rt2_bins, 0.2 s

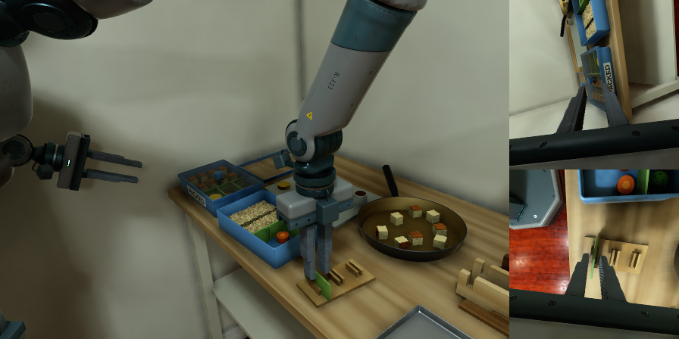R 106 -571 58, 0 0 -100, 51 -86 0, 20. L 375 -139 158, 42 -79 -45, -25 37 -89, 30. Base. Camera -441 -532 512, 91 10 -41, 7 -99 -9

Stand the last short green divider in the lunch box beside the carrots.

0 128 128 124 128 128 128 215 128 128 128 128 128 128 195 128 128 128
